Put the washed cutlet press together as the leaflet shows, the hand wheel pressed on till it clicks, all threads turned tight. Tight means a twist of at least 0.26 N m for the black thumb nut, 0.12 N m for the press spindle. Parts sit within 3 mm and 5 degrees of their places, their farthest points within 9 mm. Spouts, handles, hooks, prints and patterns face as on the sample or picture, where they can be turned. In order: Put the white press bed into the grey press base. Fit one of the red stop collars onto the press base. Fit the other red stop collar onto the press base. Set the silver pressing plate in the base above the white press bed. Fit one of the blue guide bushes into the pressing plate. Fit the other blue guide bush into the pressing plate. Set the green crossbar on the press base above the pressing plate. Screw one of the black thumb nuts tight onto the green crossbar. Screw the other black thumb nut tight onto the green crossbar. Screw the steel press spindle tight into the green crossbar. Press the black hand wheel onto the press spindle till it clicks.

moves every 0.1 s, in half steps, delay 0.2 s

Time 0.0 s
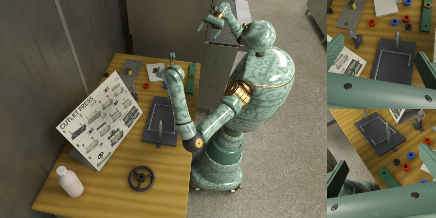C549 R572682565446549432420494559110e652708605 L508677462489563577595529489110e537696375

hold
L502500500
L503500503500500498500
L506502508500498494500
L511502513499496489500e489500512
L516502517497496487500e486500515
L521502522496496484500e480498522
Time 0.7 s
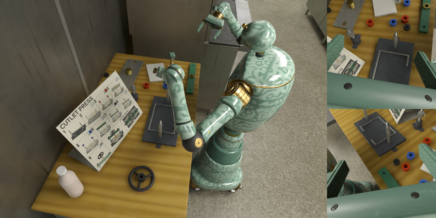C549 R572682565446549432420494559110e652709605 L509678463490563577596526490110e536695376

L526504527495496480500e480494522
L529504530493494478500
L533502531489492479500
L537502532487490480500e470480536
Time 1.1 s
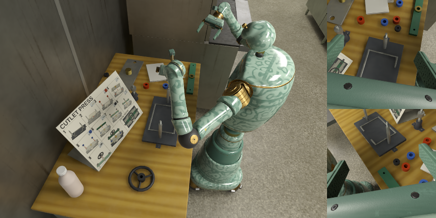C549 R572682565446549432420494559110e652709605 L514678468496567574599513493110e532695380

L539502533485488480500e474470530
L540504529482486481500e476464531
R502498499 L539504524479484484500e477458533
L536502522478480488500e479454532
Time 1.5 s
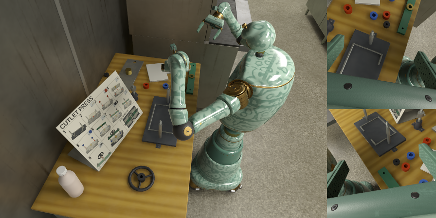C549 R572682565446549432420494559110e651709605 L521679475501575567600497501110e526690387

L533502517478478490500e484446531
L531504510477476494500e487446526
Re500502500 L526504504478474496500e492446523
L520502501480472499500e496446522
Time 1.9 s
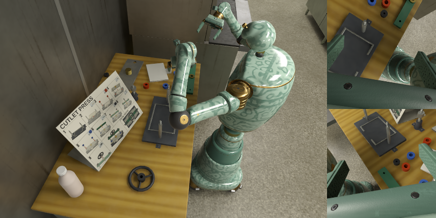C549 R572682565446549432420494559110e652708605 L529680479499585553598490518110e522680394

L516502496481472501500e500450516
L510500492483474502500e503454513
L506500491487478503500e506458508
L504500493491480504500e508464502
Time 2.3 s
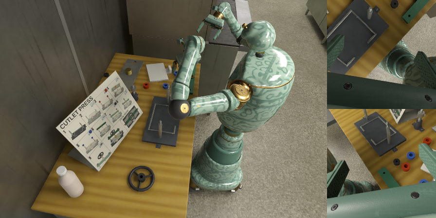C549 R572682565446549432420494559110e651709605 L533681479490592539592494539110e521669398

L502500492493484504500e507472504
L501498494493488502500e505478505
hold
hold
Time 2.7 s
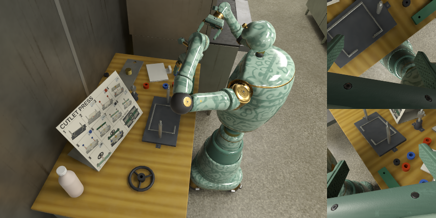C549 R572682565446549432420494559110e652709605 L533681478483594530586499552110e522661399

hold
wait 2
R500500500
R498504500501502496500
R494516500503508488500
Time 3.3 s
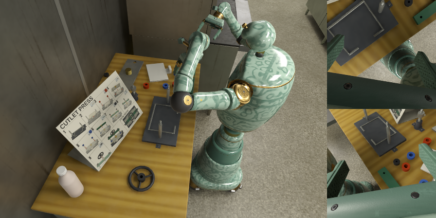C549 R572682565446549432420494559110e652709605 L533681478483594529585500553110e523660400

R487530501505516479500e504480507 L500500498
R484544504505524470500e508474508
R484558513507532463500e512470509
R487572519511540457500e514462512
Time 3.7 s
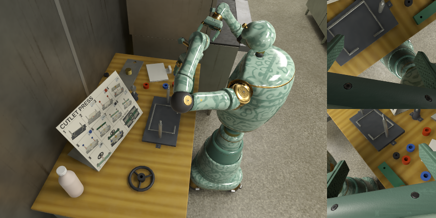C549 R571686565446555436423499564110e652707606 L533681478483594529585500553110e523660400

R490582531511550455500e518458511
R498586541513556458500e522458510
R509588554514562460500e529460507
R521586563513566464500e532460506
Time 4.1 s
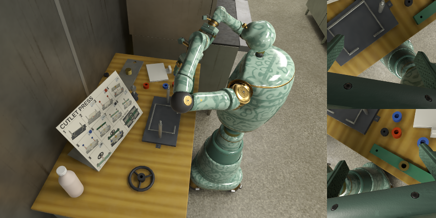C549 R567703570451577459452515586110e655699608 L533681478483594529585500553110e523660400

R530582568514568469500e534460505
R538578570515568475500e532466502
R543568567513564483500e535472499
R546560561512558486500e533476498
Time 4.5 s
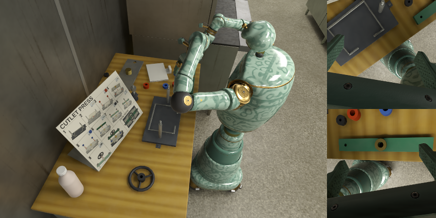C549 R572721584459591490502511599110e661691609 L533681478483594529585500553110e523660400

R545548551509550490500e530482497
R541540541508542494500e528490497
R531528531505532497500e519490497
R522520520503522497500e513494499
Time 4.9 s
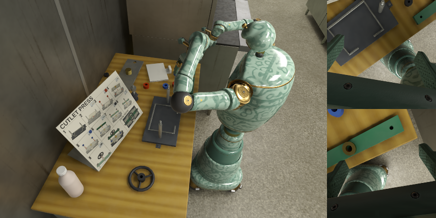C549 R581733596468594513542502591110e668686609 L533681478483594529585500553110e523660400

R512508511502510499500e504494499
R505502503e504498499
hold
R500498498500500500500
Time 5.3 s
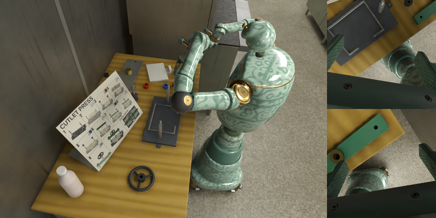C549 R585737600471594519554499584110e671684608 L533681478483594529585500553110e523660400

hold
B500500502
R500500500 B500498508
B501495518
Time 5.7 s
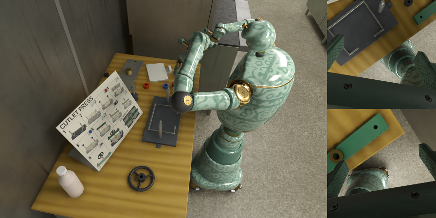C549 R585737600471594519554499584110e671684608 L533681478483594529585500553110e523660400

B501493530
B502491540
B502488550
B503486557
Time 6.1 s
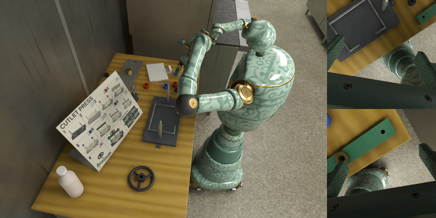C549 R578737599470594517548499588110e665684612 L534681473481594527581500558110e527660396

B503484566
B503483572
B503482576
B504481578
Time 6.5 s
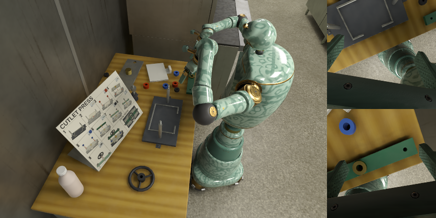C549 R562737594468594512534499594110e644684621 L538681463477594524571500570110e544660385

B504481579
B504481580
B504481578
B504482574
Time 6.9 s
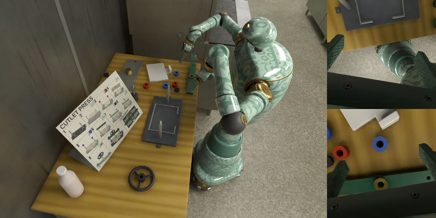C549 R536737581466594504509499600110e613684627 L547681448471594517551500586110e570660375

B503483571
B503485563
B503487556
B502489547
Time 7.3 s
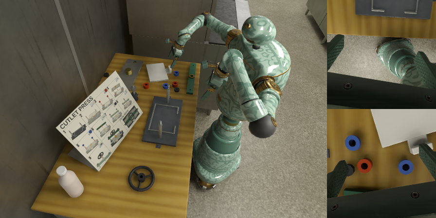C549 R518737564466594496487499599110e582684627 L557681437468594511531500595110e597660371

B501491538
B501493527
B501496517
hold
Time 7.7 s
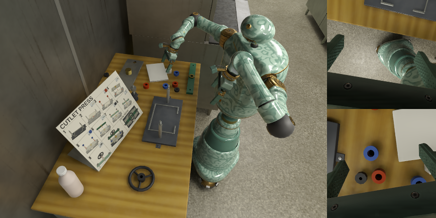C549 R509737553467594492474499597110e562684622 L565681432467594507518500598110e614660371

hold
hold
hold
hold
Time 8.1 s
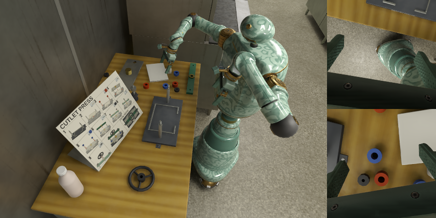C549 R507737551467594491472499596110e558684621 L566681431467594506516500599110e618660372

hold
hold
R506504518500502500500
R512508540500502500494
R522514568500504500500
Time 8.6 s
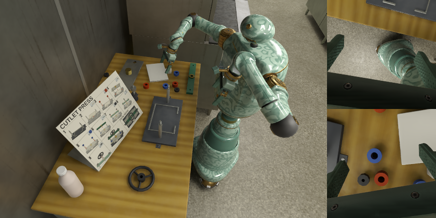C549 R507737551467594491472499596110e558684621 L566681431467594506516500599110e617660372

R529520588500506500496
R533524599500508500500
R533524603500508500495
R533522599500506500500
